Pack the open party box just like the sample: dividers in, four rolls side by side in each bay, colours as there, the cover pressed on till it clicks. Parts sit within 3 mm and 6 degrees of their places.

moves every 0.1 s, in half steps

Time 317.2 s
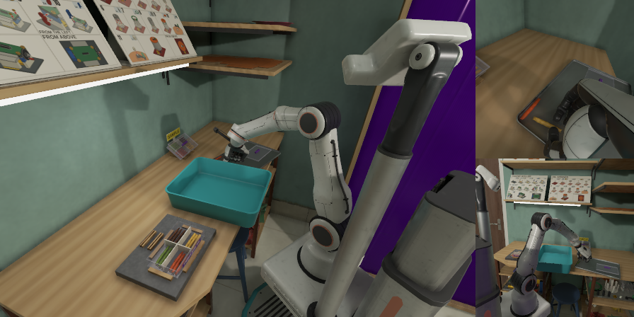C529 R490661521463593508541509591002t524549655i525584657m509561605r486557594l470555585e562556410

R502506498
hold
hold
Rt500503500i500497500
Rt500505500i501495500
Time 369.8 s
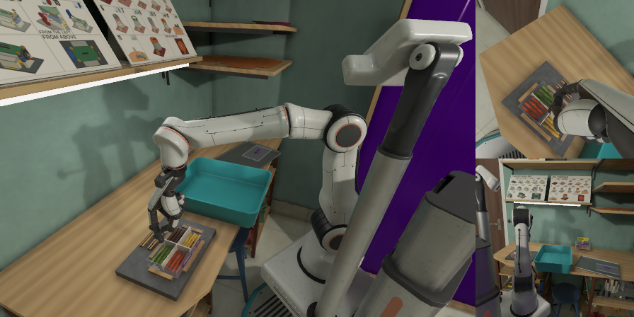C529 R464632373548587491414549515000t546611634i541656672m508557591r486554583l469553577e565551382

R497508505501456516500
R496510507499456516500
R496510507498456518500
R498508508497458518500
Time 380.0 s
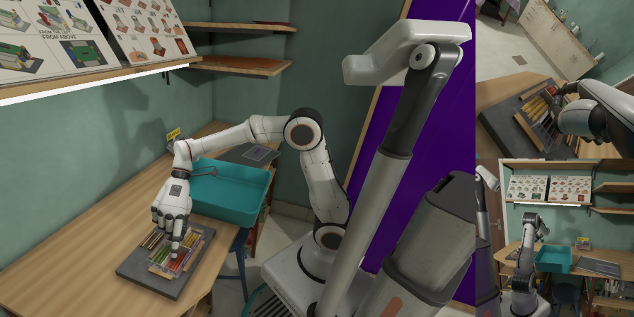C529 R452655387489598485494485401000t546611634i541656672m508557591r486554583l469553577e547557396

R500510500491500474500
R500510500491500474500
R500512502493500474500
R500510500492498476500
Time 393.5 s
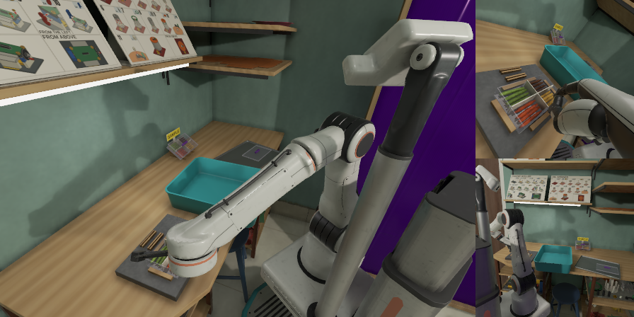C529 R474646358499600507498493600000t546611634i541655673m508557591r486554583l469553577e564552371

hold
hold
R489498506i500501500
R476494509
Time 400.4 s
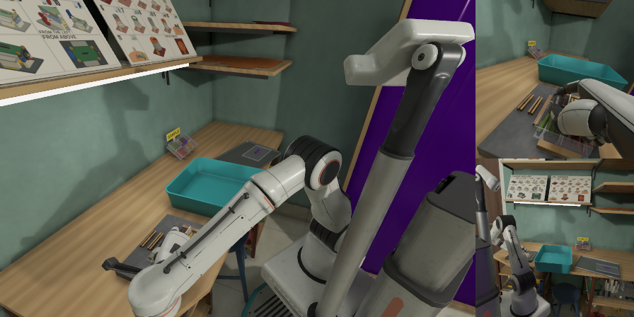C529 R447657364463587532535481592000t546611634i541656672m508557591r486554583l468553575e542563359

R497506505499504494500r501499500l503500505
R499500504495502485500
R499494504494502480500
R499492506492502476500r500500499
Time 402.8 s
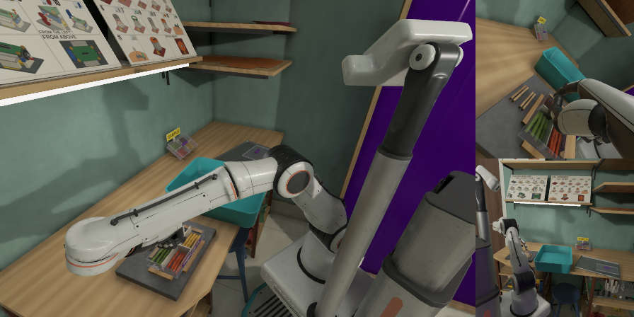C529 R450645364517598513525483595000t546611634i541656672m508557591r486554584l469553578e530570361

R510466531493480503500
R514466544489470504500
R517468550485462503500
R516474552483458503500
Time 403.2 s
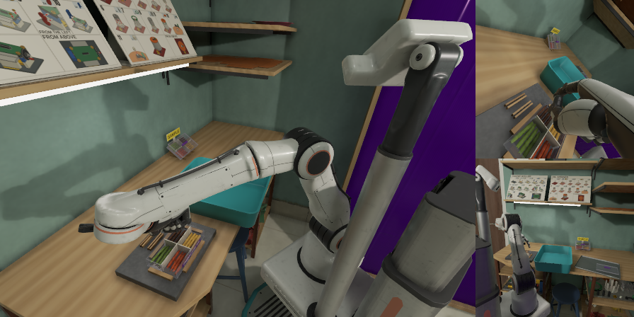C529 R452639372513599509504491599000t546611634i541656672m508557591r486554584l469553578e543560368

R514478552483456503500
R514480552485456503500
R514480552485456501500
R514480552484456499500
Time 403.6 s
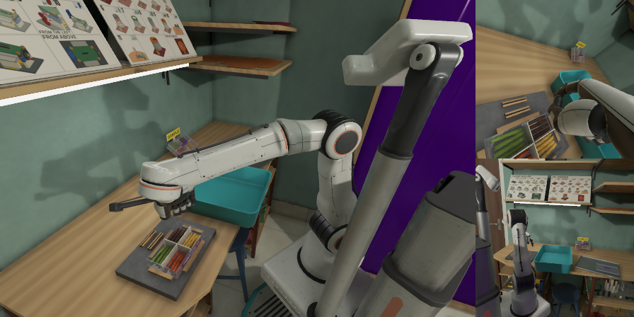C529 R455635383512599501471503596000t546611634i541656672m508557591r486554584l469553578e561552377

R514480554484456499500
R512480553484458497500
R512482553486462497500
R511486547490468498500
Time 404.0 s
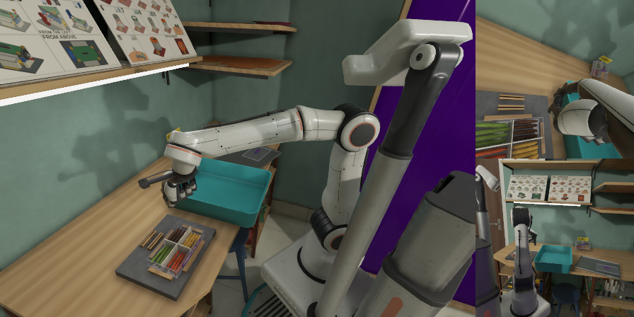C529 R458631393517598493443515580000t546611634i541656672m508557591r486554584l469553578e573550382

R507492528496482499500
R502496509
hold
hold
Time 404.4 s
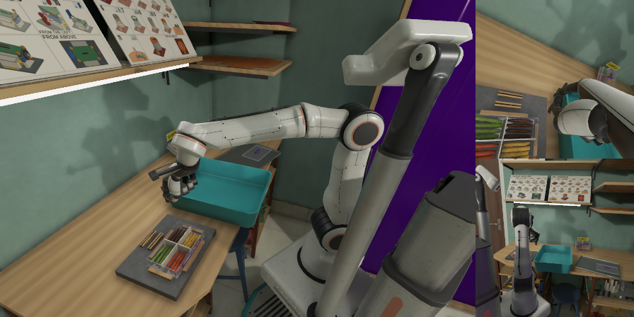C529 R458630397518598493436517575000t546611634i541656672m508557591r486554584l469553578e575549383

R500502492499510506500
R494504478498522510500
R490512467497532514500
R489518461499540516500
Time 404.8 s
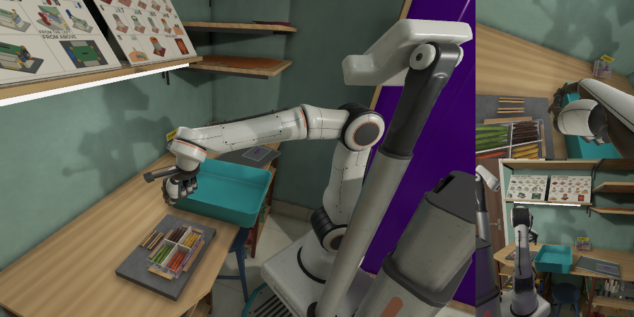C529 R456632392510599489447514584000t546611634i541656672m508557591r486554584l469553578e574549382

R489522461498544518500
R489522461500546518500
R491520462502546519500
R491520462504546519500
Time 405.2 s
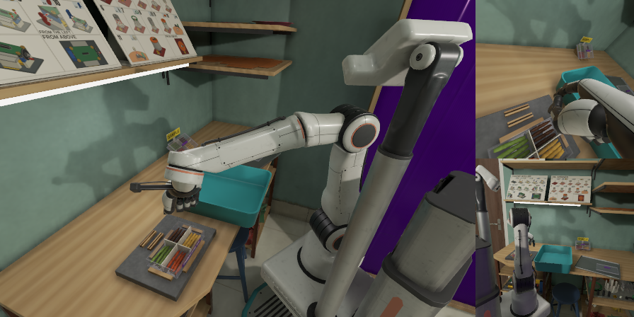C529 R453637384491599490478508597000t546611634i541656672m508557591r486554584l469553578e570550380

R489520461505544517500
R487522461505544515500
R488522459507544516500
R488522457509544516500
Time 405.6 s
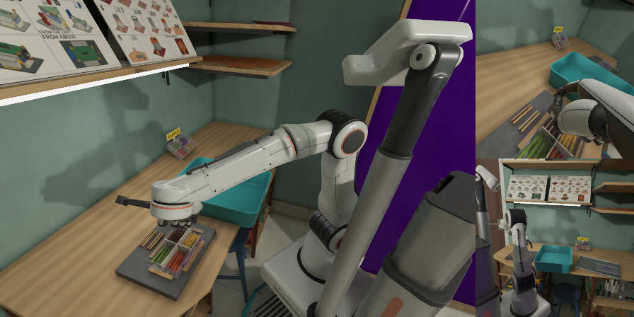C529 R449641375476597500511502599000t546611634i541656672m508557591r486554584l469553578e560552375

R487524455511544514500
R485526454511544514500
R485524462508534510500
R491520474505520505500
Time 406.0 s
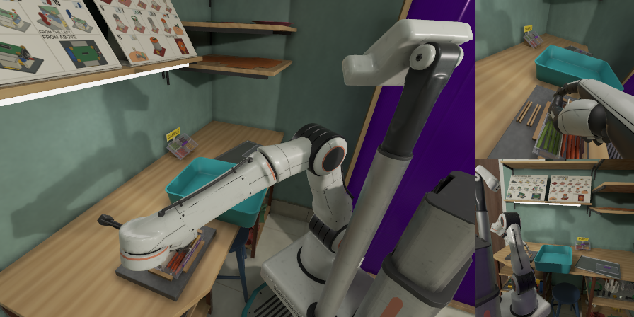C529 R445646366468593517541497591000t546611634i541656672m508557591r486554584l469553578e546559365

R494512487504510503500
R498504498
hold
hold
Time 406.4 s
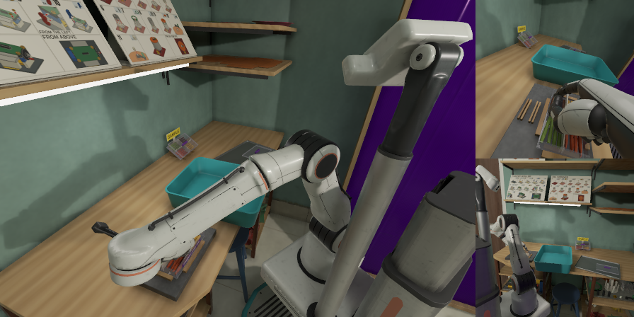C529 R445648365468592521545496589000t546611634i541656672m508557591r486554584l469553578e543561363

R504508501
R504518501500500502500
R502524500502500502500
R502522502
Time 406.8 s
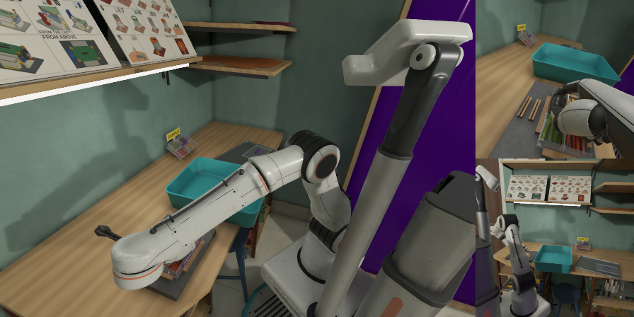C529 R445651365467592521545496589000t546611634i541656672m508557591r486554584l469553578e543561363

R500516502
R498508502
R500506502
R502504502
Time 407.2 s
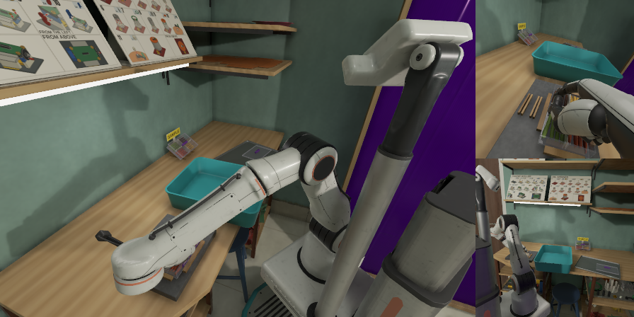C529 R444654365467592521545496589000t546611634i541656672m508557591r486554584l469553578e542562362

R502502502
Ri500500501
hold
hold
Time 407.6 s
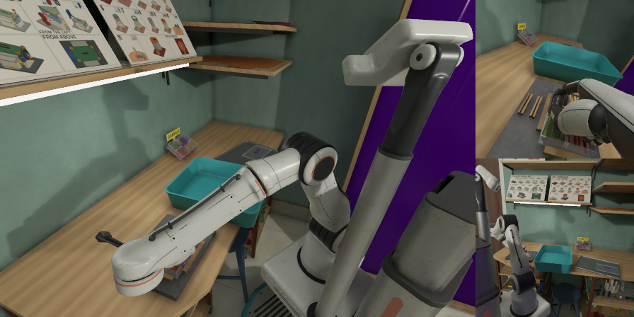C529 R444654365467592522545495589000t546611634i541656673m508557591r486554584l469553578e541562362

R500500502493500486500
R500496502487500473500
R498496502486500469500i499501500
R498496502485500471500i499501499
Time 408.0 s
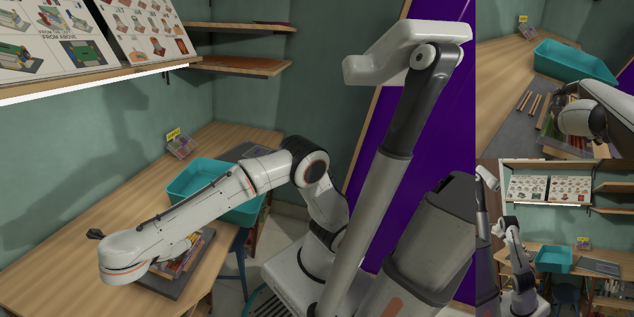C529 R445654365482597516545493589000t546611634i541657673m508557591r486554584l469553578e537565362

R498496502486500469500
R497496504488500469500
R497496504488500469500i500499500
R498496502487500471500
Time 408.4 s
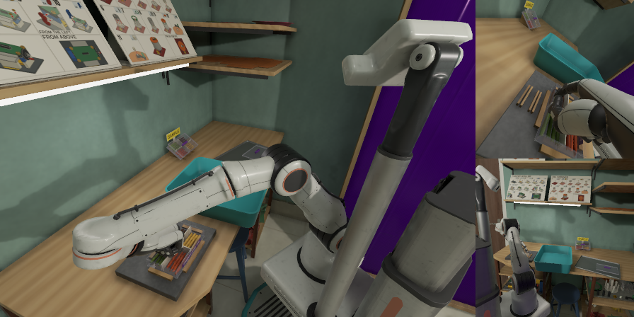C529 R446653365506600507543491590000t546611634i541657672m508557591r486554584l469553578e528571363

R500496500491500482500
R502492500
R504484499
R504476499
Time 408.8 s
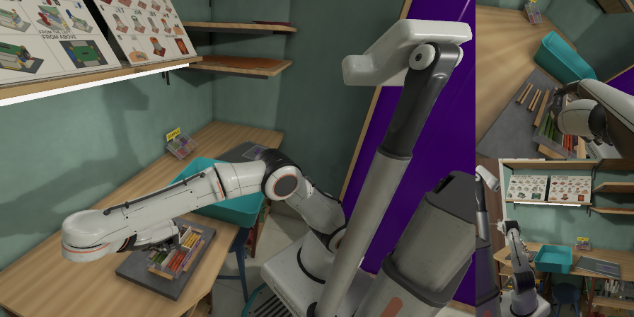C529 R446651364514599503543491590000t546611634i541656672m508557591r486554584l469553578e525574363

R504470499
R502468500
R502478500
hold
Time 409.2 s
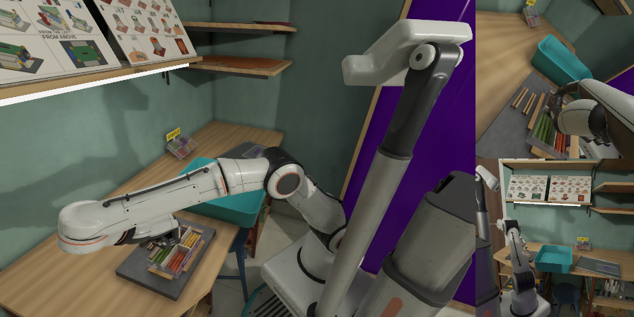C529 R446646364513599503543491590000t546611634i541656672m508557591r486554584l469553578e526573363

hold
hold
R502494490500498502500
R501492476501494504500
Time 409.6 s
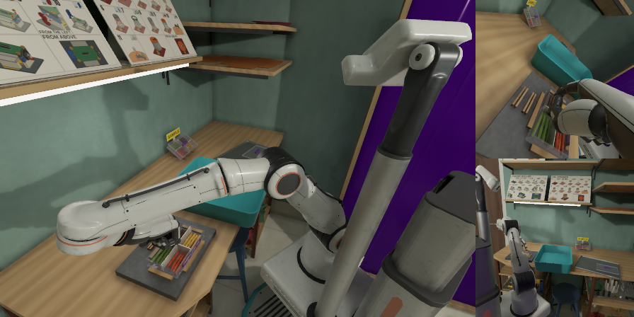C529 R446645363513599503541492591000t546611634i541656672m508557591r486554584l469553578e526573363

R498494459503490507500
R496498448502486509500
R496500440502484511500
R497502444502484511500
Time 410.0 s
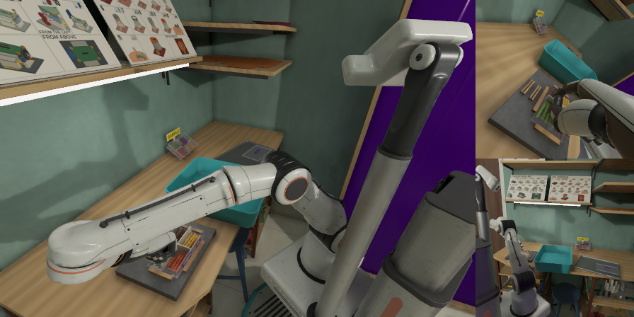C529 R444645351506600507532492594000t546611634i541656672m508557591r486554584l469553578e528572358

R499504455500486508500
R500506471499492506500
R498502487
hold
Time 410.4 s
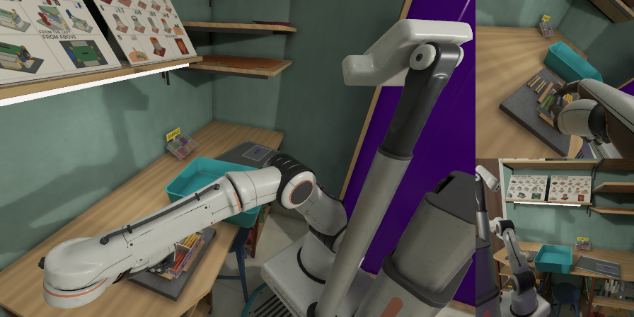C529 R444646345502600507527492596000t546611634i541656672m508557591r486554584l469553578e530573355

hold
hold
R504510503502500502500
R503522505
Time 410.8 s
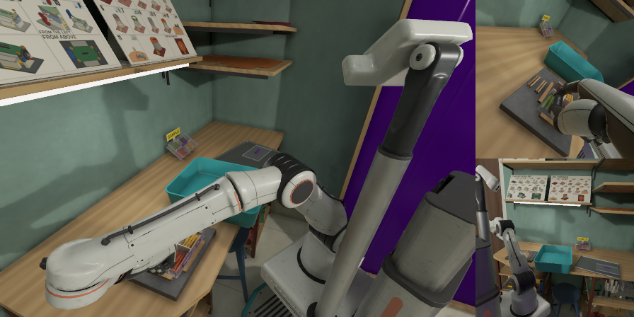C529 R444648346501600508527492596000t546611634i541656672m508557591r486554584l469553578e530572355

R503524505
R502520502
R502514500
R500510498
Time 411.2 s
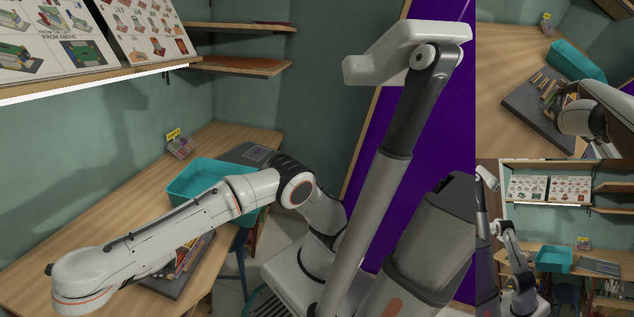C529 R444652346501600508528492596000t546611634i541656672m508557591r486554584l469553578e529573355

R500506498
R500506500
hold
hold
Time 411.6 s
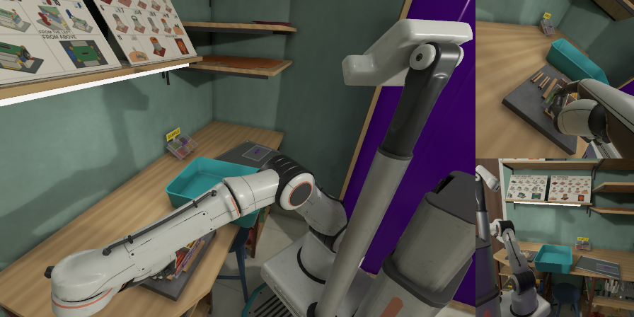C529 R444653345501600508528492596000t546611634i541657672m508557591r486554584l469553578e529573354

Ri500499501
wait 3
R502502500
hold
R502502502
R502502502i501498501
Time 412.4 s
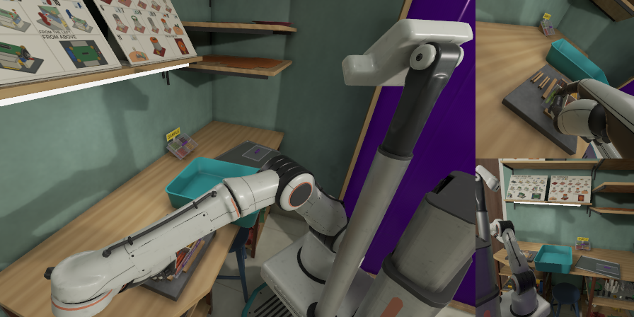C529 R444653345501600509527491596000t546611634i541657672m508557591r486554584l469553578e529573354

hold
hold
hold
R500502500i500498500
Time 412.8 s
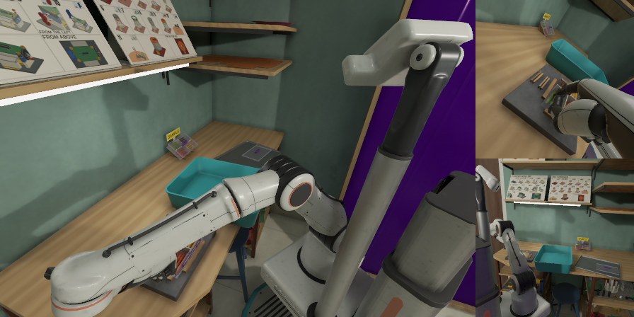C529 R444653345501600509528491596000t546611634i541656672m508557591r486554584l469553578e529573354

R500502498
R500502498
hold
hold
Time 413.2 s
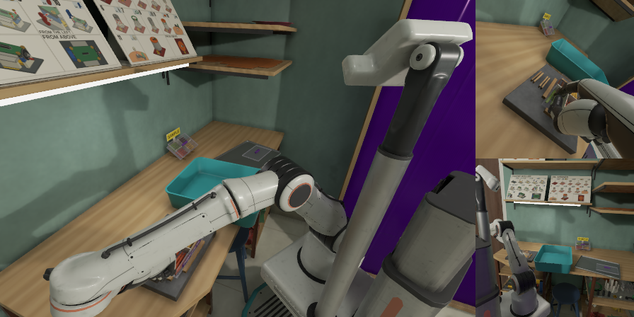C529 R443654345501600509528491596000t546611634i541657671m508557591r486554584l469553578e529574354

R500500498i499496502
hold
R502498500
R502494500i500495502
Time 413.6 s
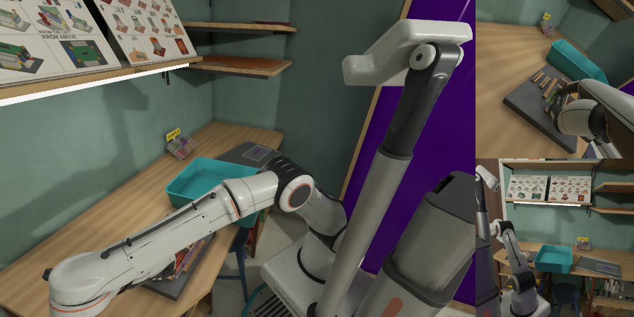C529 R443653345501600509528491596000t546611634i541656672m508557591r486554584l469553578e528574354

R502486500
R502478500
R500468502i500501500
R500466502i500503499
